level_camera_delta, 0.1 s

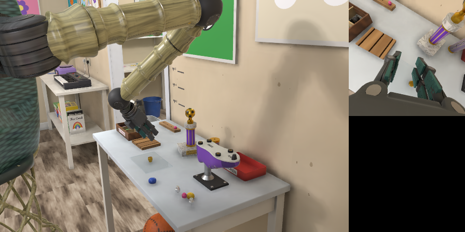R -128 470 1291, 42 79 44, 71 1 -70, 39. Base. Camera 1344, -1 29 96, 100 3 0

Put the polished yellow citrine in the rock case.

R525502448498510501500 B500500500
